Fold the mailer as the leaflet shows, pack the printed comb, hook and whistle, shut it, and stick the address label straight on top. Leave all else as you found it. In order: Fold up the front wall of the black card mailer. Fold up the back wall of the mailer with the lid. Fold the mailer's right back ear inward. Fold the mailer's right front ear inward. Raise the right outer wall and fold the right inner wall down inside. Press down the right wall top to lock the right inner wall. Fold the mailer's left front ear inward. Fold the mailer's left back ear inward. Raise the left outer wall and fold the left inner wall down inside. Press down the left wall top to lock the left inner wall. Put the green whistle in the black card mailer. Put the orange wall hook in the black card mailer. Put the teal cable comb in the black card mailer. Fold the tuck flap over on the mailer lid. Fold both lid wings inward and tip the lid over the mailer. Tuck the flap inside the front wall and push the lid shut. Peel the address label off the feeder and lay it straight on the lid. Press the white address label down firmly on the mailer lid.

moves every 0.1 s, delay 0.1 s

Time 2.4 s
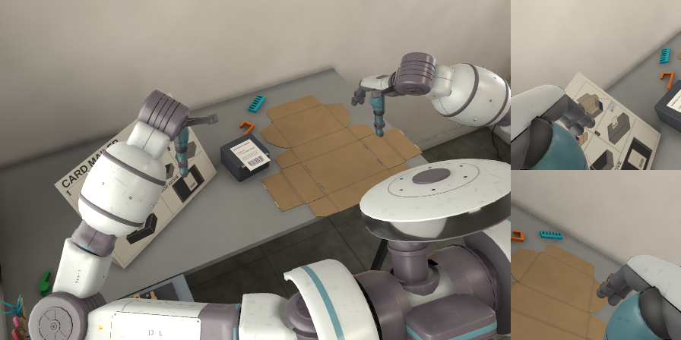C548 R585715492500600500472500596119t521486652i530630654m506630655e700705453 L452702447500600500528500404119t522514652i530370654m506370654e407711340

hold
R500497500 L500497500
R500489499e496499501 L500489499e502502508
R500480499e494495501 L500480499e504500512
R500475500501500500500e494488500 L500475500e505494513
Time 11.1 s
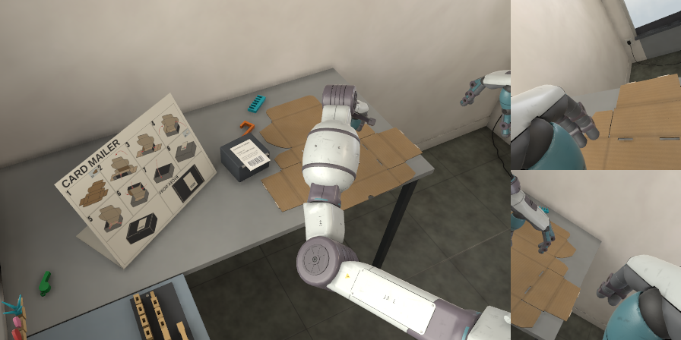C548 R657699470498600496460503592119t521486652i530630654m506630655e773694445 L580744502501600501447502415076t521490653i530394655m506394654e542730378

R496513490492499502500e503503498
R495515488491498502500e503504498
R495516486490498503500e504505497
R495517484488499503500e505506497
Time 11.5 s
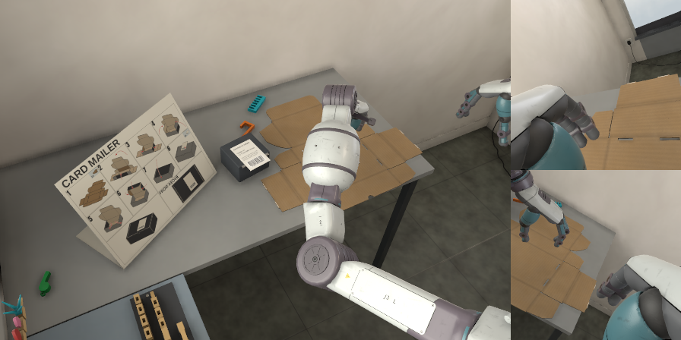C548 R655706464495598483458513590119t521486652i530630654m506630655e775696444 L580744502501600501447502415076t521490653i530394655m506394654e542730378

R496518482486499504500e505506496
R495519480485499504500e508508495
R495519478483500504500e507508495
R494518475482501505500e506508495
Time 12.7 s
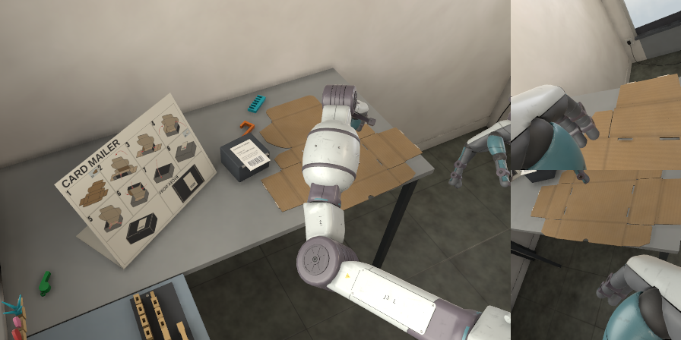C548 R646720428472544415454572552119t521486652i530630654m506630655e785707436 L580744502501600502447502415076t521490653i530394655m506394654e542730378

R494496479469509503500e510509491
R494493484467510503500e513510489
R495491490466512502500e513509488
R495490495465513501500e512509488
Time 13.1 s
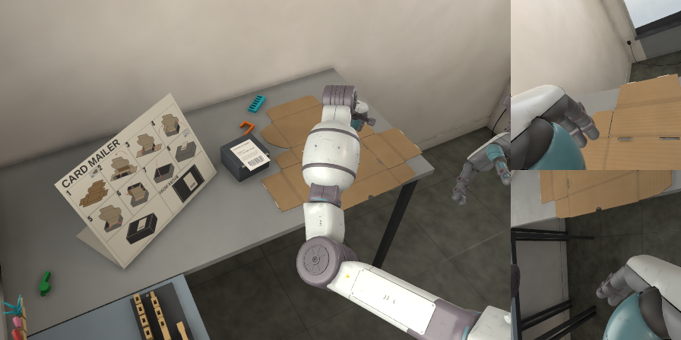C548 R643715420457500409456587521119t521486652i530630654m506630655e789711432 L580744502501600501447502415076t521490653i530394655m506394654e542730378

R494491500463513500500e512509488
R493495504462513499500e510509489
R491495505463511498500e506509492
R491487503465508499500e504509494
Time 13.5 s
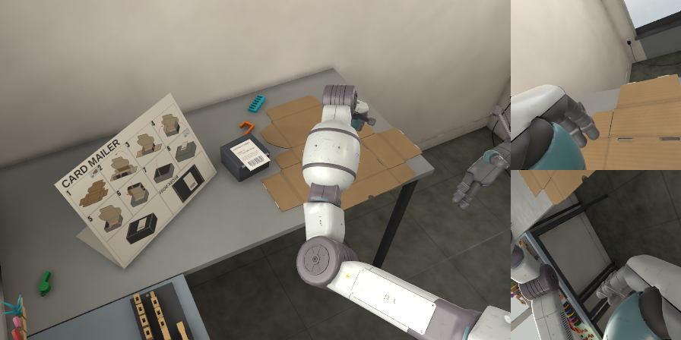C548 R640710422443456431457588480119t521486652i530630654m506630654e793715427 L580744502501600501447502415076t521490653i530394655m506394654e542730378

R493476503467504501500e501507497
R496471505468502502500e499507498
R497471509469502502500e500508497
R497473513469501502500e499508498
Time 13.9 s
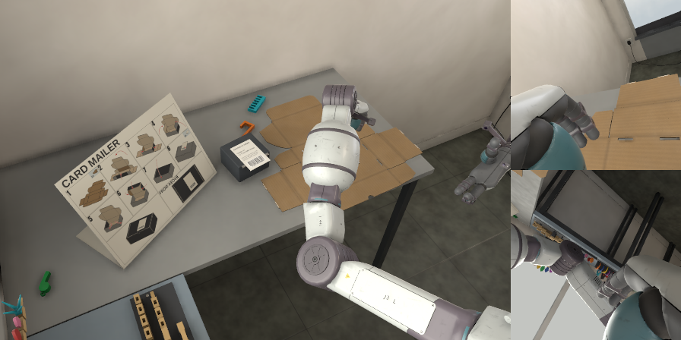C548 R637697426441429462453568444119t521486652i530630654m506630654e793717426 L580744502501600501447502415076t521490653i530394655m506394654e542730378

R497476516468500501500e498507499
R497480520467500501500e498507499
R498483522467500501500e499508498
R498487525468500501500e499508498
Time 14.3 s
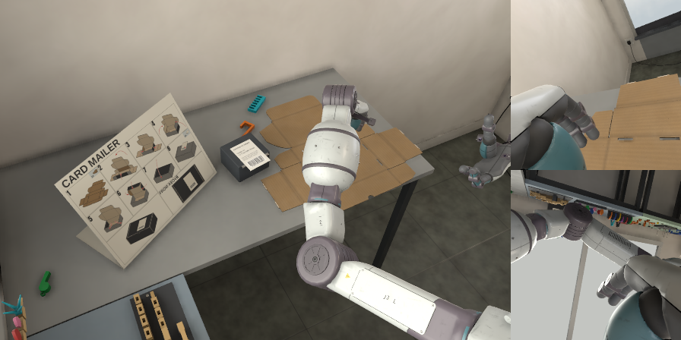C548 R636688436442418499453534419119t521486652i530630654m506630654e792720426 L580744502501600501447502415076t521490653i530394655m506394654e542730378

R498491526468500500500e499508497
R498496528468499500500e499508497
R498500528468498500500e498508498
R497504528468498500500e499508498
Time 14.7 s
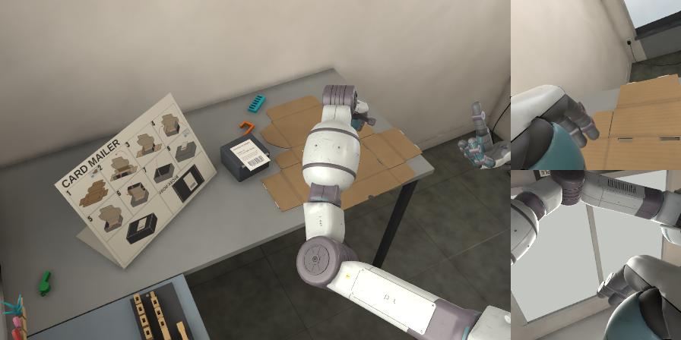C548 R636686450442427535455493411119t521486652i530630654m506630654e792723425 L580744502501600501447502415076t521490653i530394655m506394654e542730378

R497508527468498500500e499507498
R497511526469498500500e499507497
R497515524470497500500e499507497
R497518522470497500500e499507497
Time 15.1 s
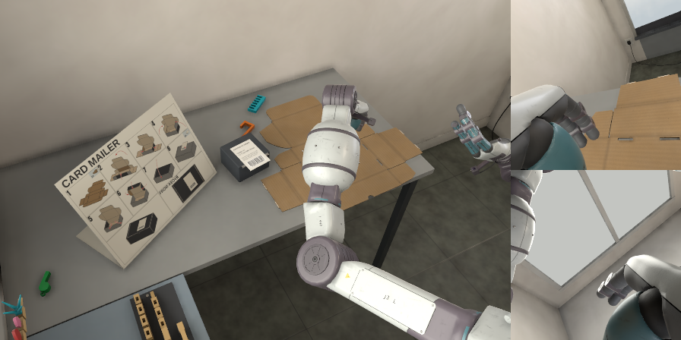C548 R634692462440450562458454422119t521486652i530630654m506630654e791726424 L580744502501600502447502415076t521490653i530394655m506394654e542729378

R497521520470497500500e499507497
R496523518471496500500e499507498
R496524516471496501500e499507498
R496525513472496501500e499506498
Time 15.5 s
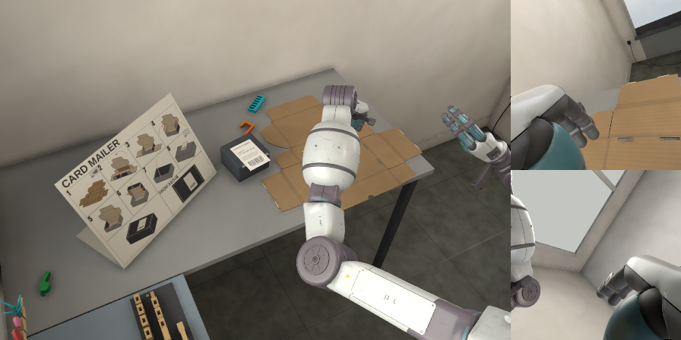C548 R632703471436479574463424447119t521486652i530630654m506630654e791728423 L580744502501600501447502415076t521490653i530394655m506394654e542730378

R496526510473496500500e500505497
R496527508474496500500e500506497
R496526505475496501500e499506497
R496526503476496501500e499505498
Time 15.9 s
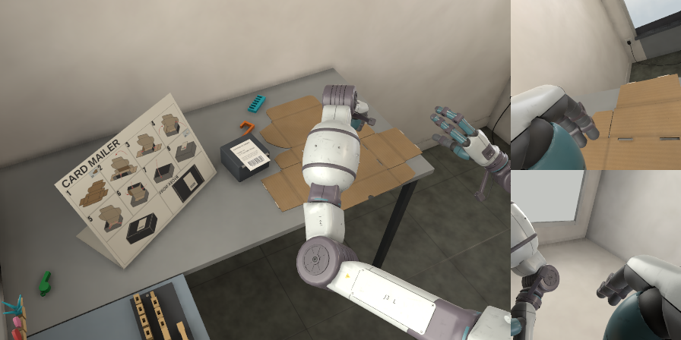C548 R631715475431507572467408477119t521486652i530630654m506630654e791731422 L580744502501600501447502415076t521490653i530394655m506394654e542730378

R496526501477497501500
R496525499478497501500
R496523498479496501500
R496522497480496501500
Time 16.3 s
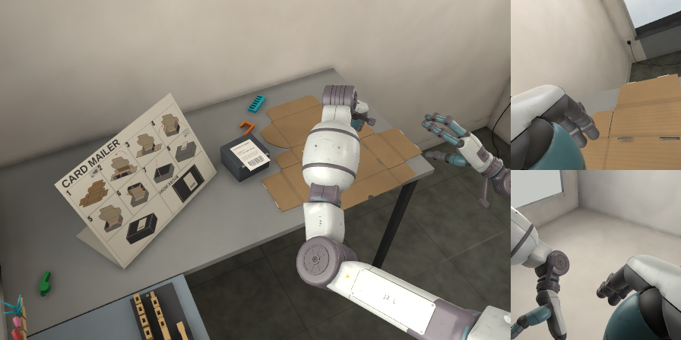C548 R628727474426528562470405507119t521486652i530630654m506630654e790733421 L580744502501600501447502415076t521490653i530394655m506394654e542730378

R496521496481497501500
R497520494482497501500
R497518494483497501500e500504497
R497516494484498501500
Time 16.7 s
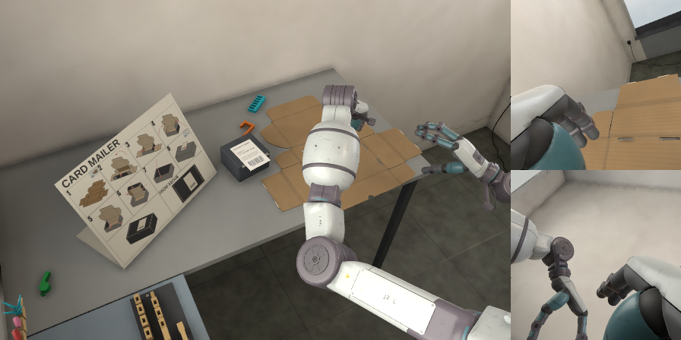C548 R627736471423541548471409530119t521486652i530630654m506630654e790734421 L580744502501600501447502415076t521490653i530394655m506394654e542730378

R497515494486498502500
R498513494488498501500
R498512494488498501500e500503498
R498509495490498501500
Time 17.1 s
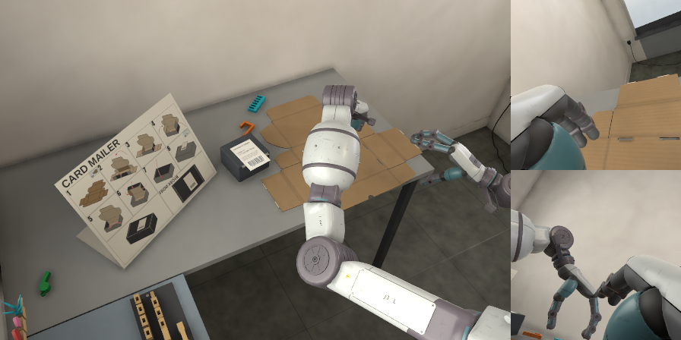C548 R625742468420547537472416547119t521486652i530630654m506630654e790735420 L580744502501600501447502415076t521490653i530394655m506394654e542730378

R499509495491499501500
R499507496492499501500
R499506496494499501500
R499504497496499500500
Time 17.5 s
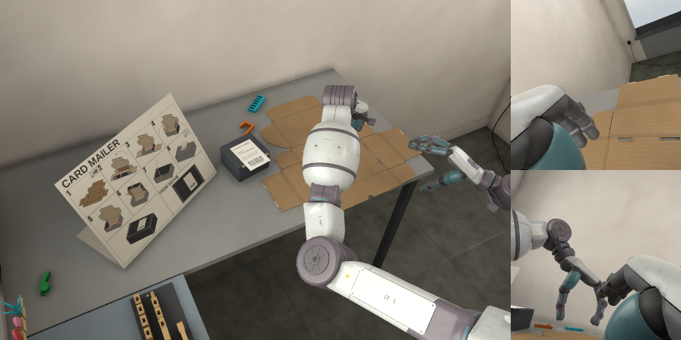C548 R625745466419550530473422556119t521486652i530630654m506630654e790736420 L580744502501600501447502415076t521490653i530394655m506394654e542730378

R500503498497499500500
R500501499498500500500
hold
hold
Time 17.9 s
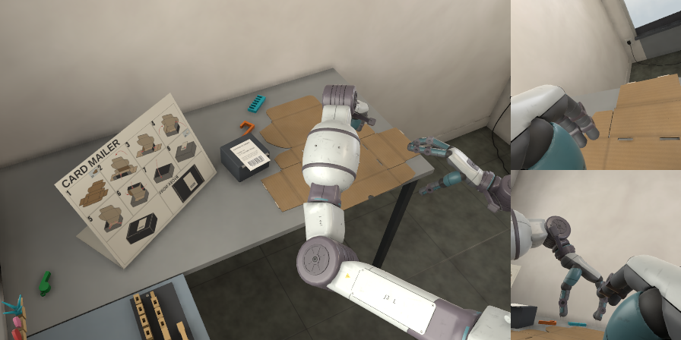C548 R624746466418551528472423558119t521486652i530630654m506630654e790735420 L580744502501600501447502415076t521490653i530394655m506394654e542730378

R500500500
hold
Re500504498
Re500509495
Re499512492
R499500500e499514491
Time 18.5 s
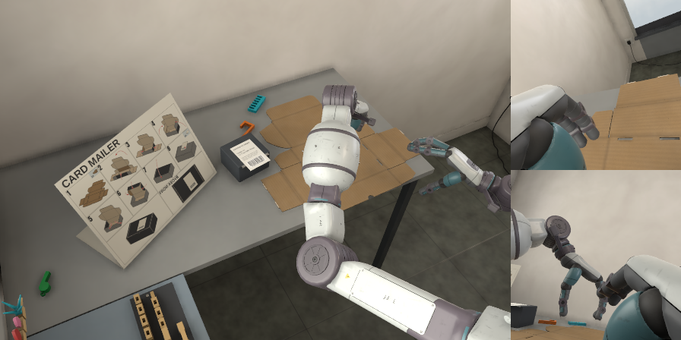C548 R625746466419551528472423558119t521486652i530630654m506630654e790738418 L580744502501600501447502415076t521490653i530394655m506394654e542730378

Re499512493
hold
hold
hold
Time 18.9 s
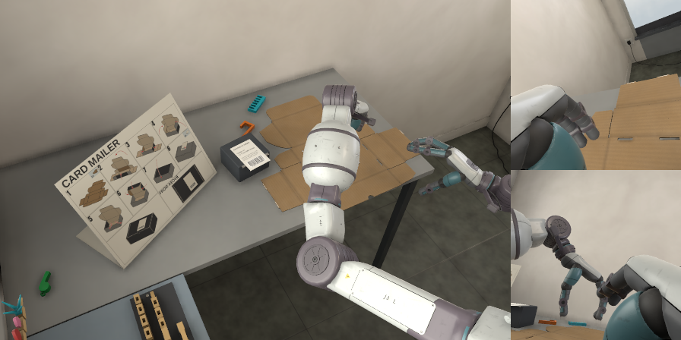C548 R624747466419551528472423558119t521486652i530630654m506630654e789741416 L580744502501600501447502415076t521490653i530394655m506394654e542730378

hold
R492520496t500503501i500497501m500497500 L500515499
R484541493500499500500t500506501i500494501m500493500 L499531499500501501500
R480552497t500509501i500491501m500490500 L498540499
R482547504t500510500i500490500m500490500 L498537500
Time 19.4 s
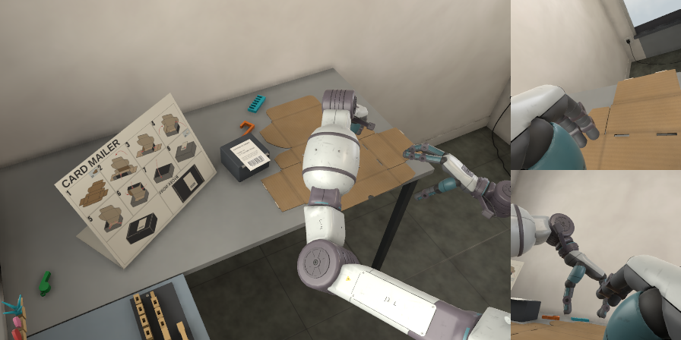C548 R620757464418551527472423558114t522491653i530624655m506625654e784752413 L580752502500600501446501416076t521490653i530394655m506394654e543734376

R489529504t500510500i500490500m500490500 L500528499e501510493
R496511501t500510500i500490500m500489500 L501519499
Rt500511500i500490500m500489500 L500512499
Rt500511500i500490500m500489500 L501514499
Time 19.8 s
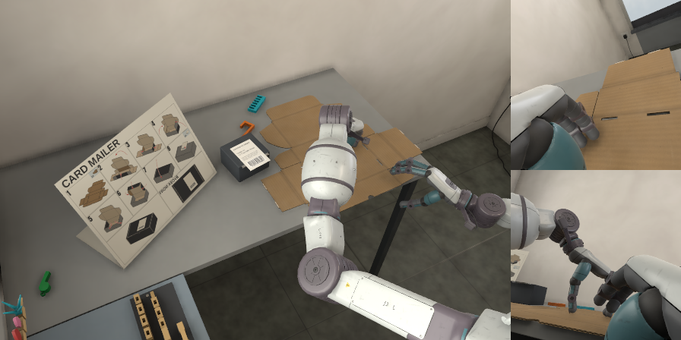C548 R616768466418551528472423558087t522504653i530611655m506612654e780758410 L580763502500600501446501416076t521490653i530394655m506394654e544737374

Rt500511500i500489500m500489500 L500513500
Rt500511500i500489500m500489500
Rt500510500i500489500m500489500 Lt502500500
Rt500509500i500494500m500490500
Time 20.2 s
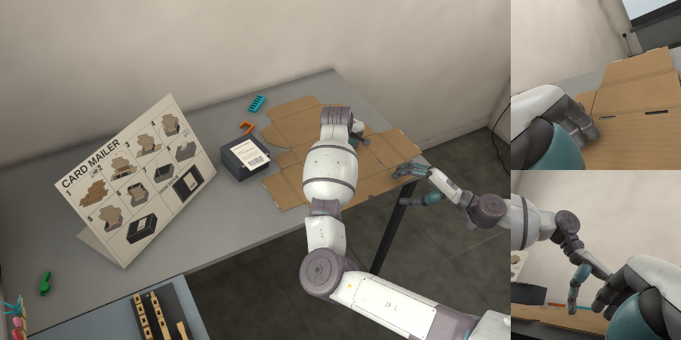C548 R616767465418551528472423558060t522517653i530597655m506598655e780758410 L580763502500600501446501416076t520491653i530394655m506394654e544737374

Rt500508500i500495500m500495500 Lt502499500
Rt500502500i500496500m500497500 Lt503499500
Rt500502500
Ri500497500m500498500
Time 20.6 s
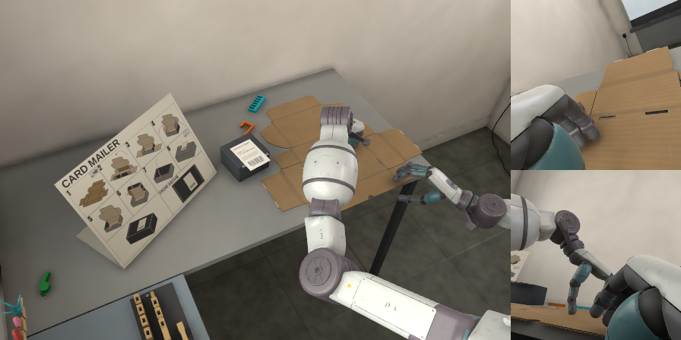C548 R616767465418551528472423558045t522525653i530590655m506590654e780758410 L580763502500600501446501416077t520491653i530394655m506394654e544737374

R499501502t500507499i500494499m500497499
R499502503t499500500i500500499m499500500 Lt503498501
Rt499500500i500502500m500501500 Lt504498501
R499501502t500498500 Lm499499501
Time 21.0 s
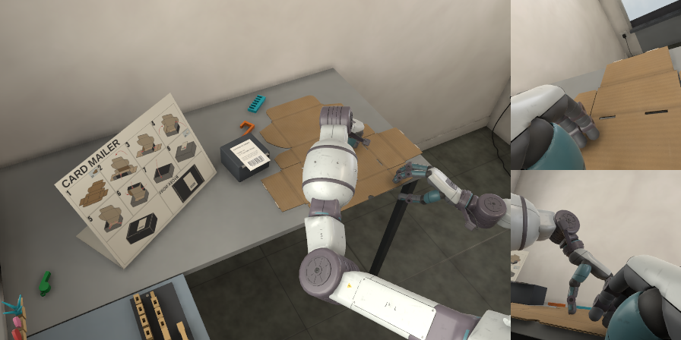C548 R616768466418551528472423558041t521527653i530588654m505589654e780758410 L580763502500600501446501416077t520491653i530394655m506394654e544737374

hold
hold
R500498500502494499500 Lt504498501
R502494498504489499500
R502492498504486498500 Lt505498501
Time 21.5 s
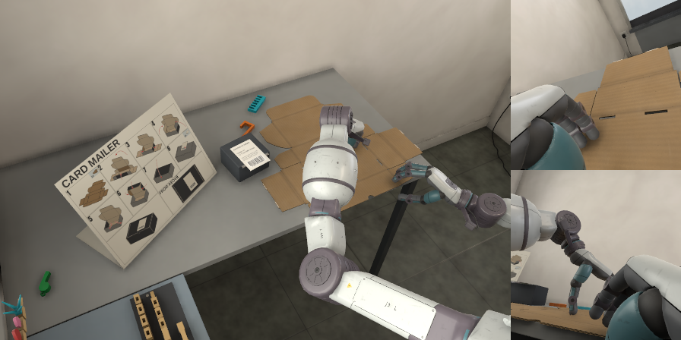C548 R616766465417551524468422554043t521527653i530589655m506589654e781757410 L580763502500600501445501416076t521490653i530394655m506394654e544737374

R500493497504486498500
R498491499505486498500 L499513500
R498492498504485498500 Lt505498500
R498491499504485498500e489515493
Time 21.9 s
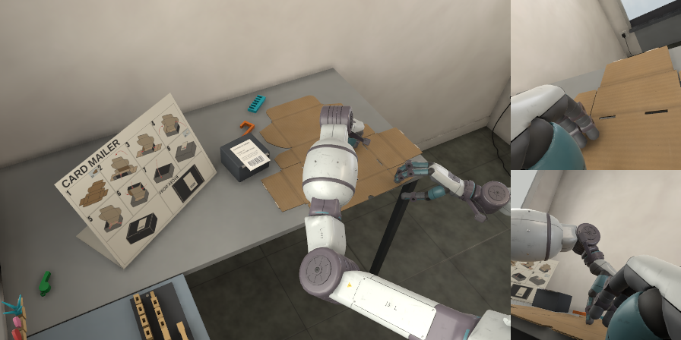C548 R616762463415552511456420541043t521527653i530589655m506589654e780760408 L580763502499600501445501416076t521490654i530394655m506394655e544737374

R498492499504487498500e489511498
R498494500503492499500e492506500
R499499501501497500500e497503500
R499501501e499501500
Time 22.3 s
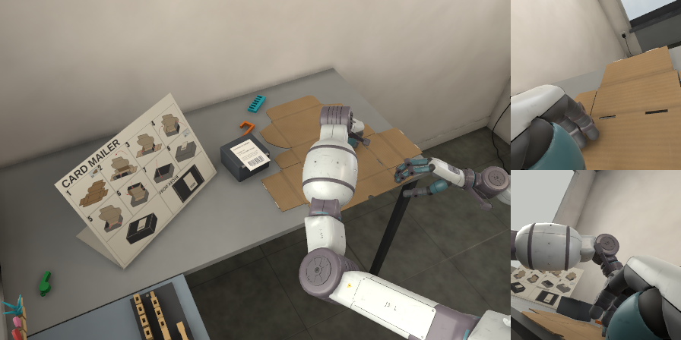C548 R616760462416554501449419529043t521527653i530589655m506589654e777763407 L580763502500600501445501416077t521491653i530394655m506394654e544737374

hold
hold
Lm500498500
Re496507495
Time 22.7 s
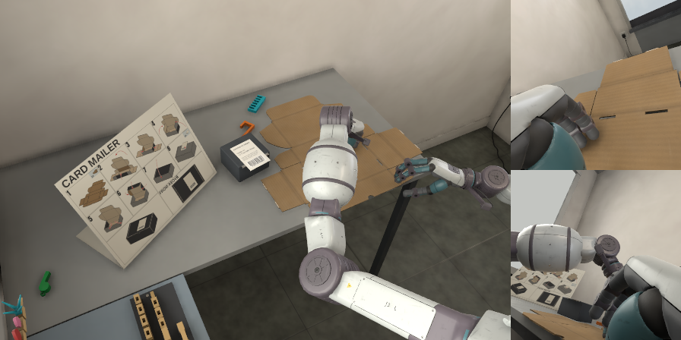C548 R616760461415553501449419529043t521527653i530589655m506589654e777763407 L580763502500600501445501416077t521491653i530393655m506394654e544737374

R499501501e492515488 Lt505497500
Re489520484
Re487522483 Li500501500
R498501501e484523481 Lm499499501
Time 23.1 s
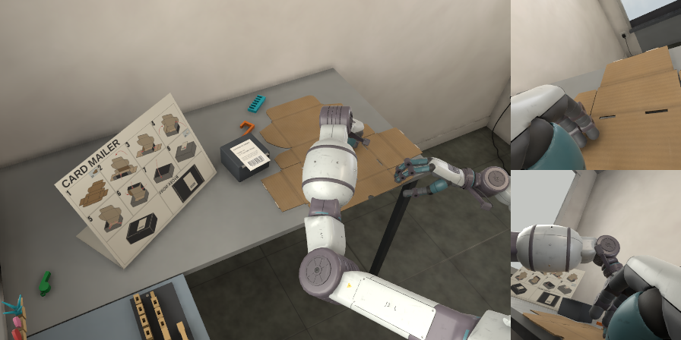C548 R616760461415553501449419529043t521527653i530589655m506589654e772771401 L580763502500600501445501416077t521490653i530393655m506393654e544737374

Re481524479
Re478526478 Lt505497501
Re475527476
R498501501e472526475 Li500501500
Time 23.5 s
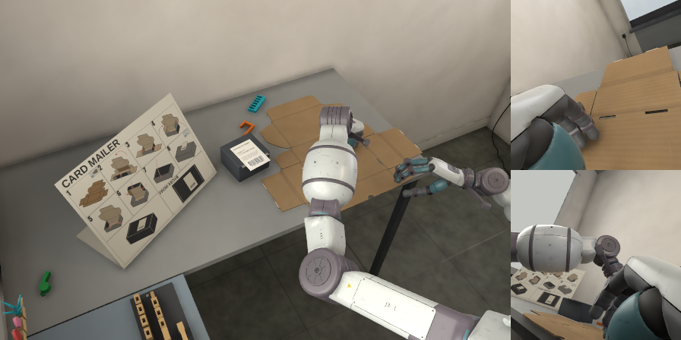C548 R616760461415553501449419530043t521527653i530589655m506589654e763782392 L580763502500600501445501416076t521490653i530394655m506394654e544738374

Re469525475 Lt506497501
Re468523475
Re478514484
hold
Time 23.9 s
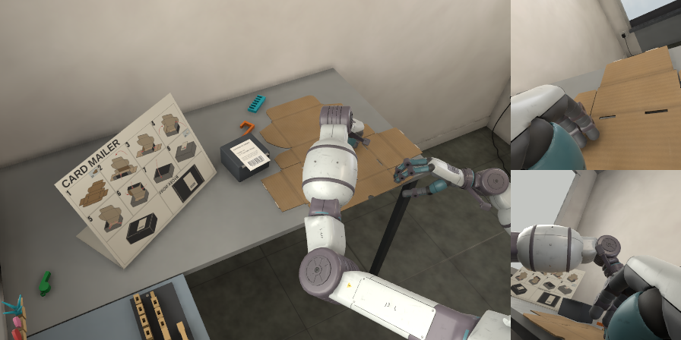C548 R616760461415553501449419530043t521527653i530589655m506589654e751790383 L580763502499600501445501416076t521490654i530394655m506394655e544737374

hold
R500506504497507501500
R499511505494515502500 Li500499500
R499513505493518503500e491515464
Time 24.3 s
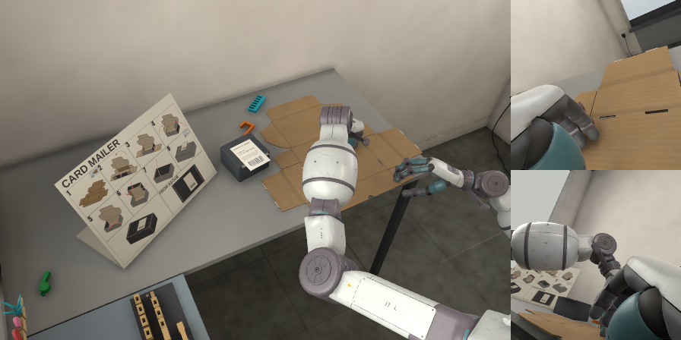C548 R616762463415553507454420538043t521527653i530589655m506589654e751792378 L580763502499600501445501416076t521490654i530394655m506394654e544737374

R499511505494519503500e477520456
R498511506494519502500e462523447
R497511507494519502500e457519450 Lt505497500
R494507513496512501500e472509479
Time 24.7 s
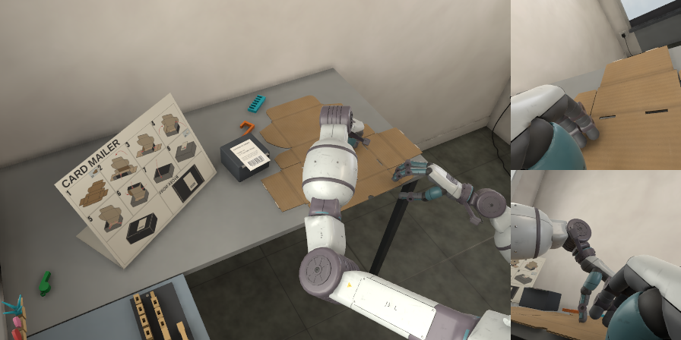C548 R616766466417551525469423556043t521527653i530589655m506589654e738800359 L580763502499600501445501416076t521490654i530394655m506393655e544737374

R491500519e486501508
R492490517e494497519
R495483511500501500500e497497517 Lt505498500
R496479508e494498514 Lm500499501
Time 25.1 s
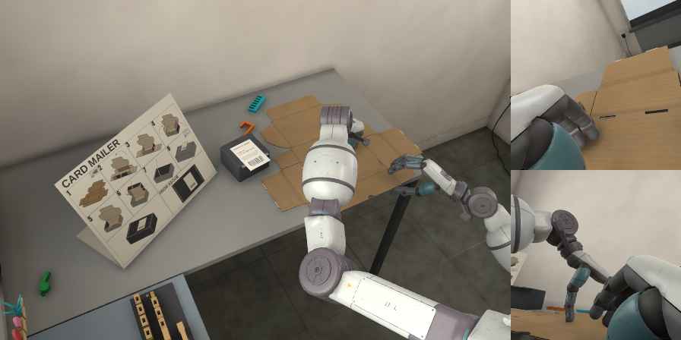C548 R614762471418551527472423558045t521524653i530589655m506589654e734800365 L580763502500600501445501416077t521491653i530394655m506394654e544737374

R494477510500501499500e484499512
R488474511502506496500t500505500e466501507
R482469512505511492500t500512500e454502504
R478472516505512492500t501513499e456499512
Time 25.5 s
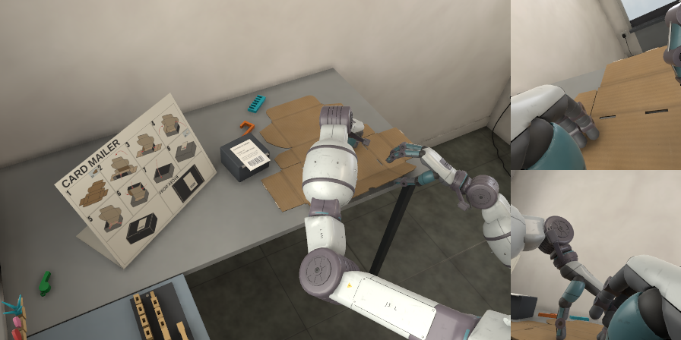C548 R610752475424555535472423558050t520519654i530589655m506589654e723800369 L580763502500600502445501416077t521491653i530393655m506394654e544737374

R477477522505511493500t502513499e466494521
R479488529505510495500t503512499e478492526 Lt505497501
R480498532506509495500t503511499e486491527
R481510533506507496500t502510499e494492525
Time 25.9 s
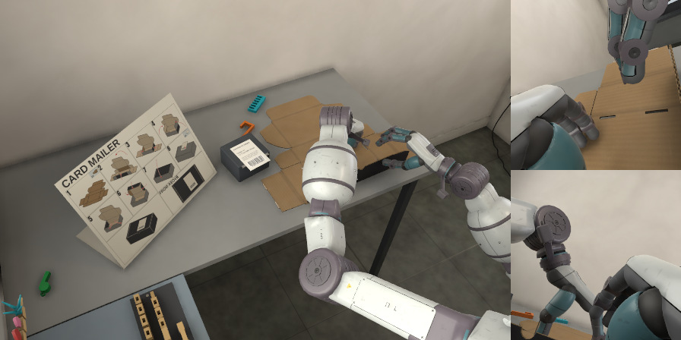C548 R602746487435558549473422557043t522526654i530589655m506589654e713797379 L580763502499600502445501416077t522490653i530393655m506393655e544737374

R483516530505506498500e497492520
R489514520503504499500e499496510
Rt499504499e499499503
Rt498501499
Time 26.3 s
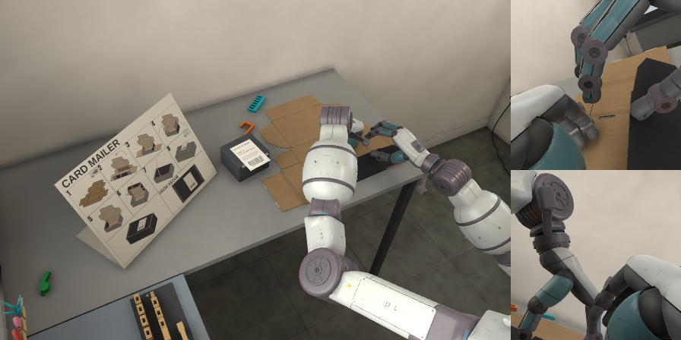C548 R598749494439558555474420555037t524532653i530589655m506590654e713795385 L580763502499600502446501416076t522489653i530393655m505393655e544737374

R500503501500499500500t498500499
R508497487495497500500t497499500e523496509 Lm500501500
R517492472490495500500t497497500e537495511
R523499464486492501500t498494501 Lt504499501
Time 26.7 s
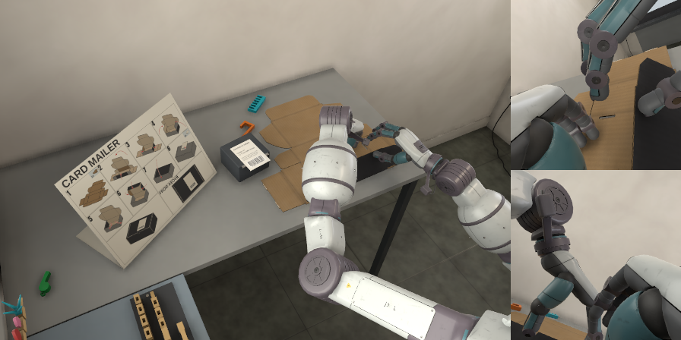C548 R601747488437561549472424559037t521532652i530589655m506590654e721793387 L580763502499600501445501416076t522490653i530393655m506393655e544737374

R522510464484490502500t498495501 Lm500501500
R513511477488493501500t500496501
R505505492 Lt504499500
Rt501499500
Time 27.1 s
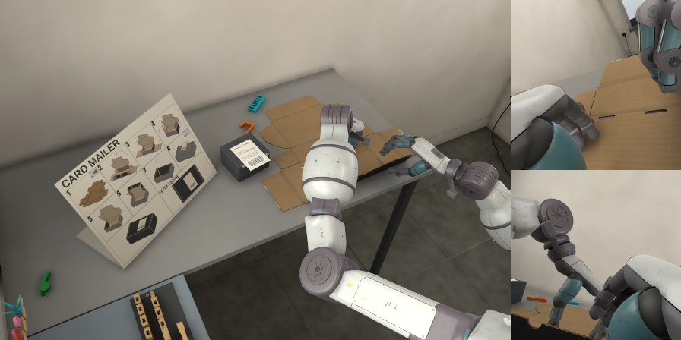C548 R607749477432566534468433567042t521527653i530589655m506590654e732793387 L580763502499600501446500416076t522490654i530393655m505393654e544737374

Lt501499500i500502500m501501500
Lt500495500i500505500m500503500
Lt500494500
R499502501 Lt501495500i500504500m500502500
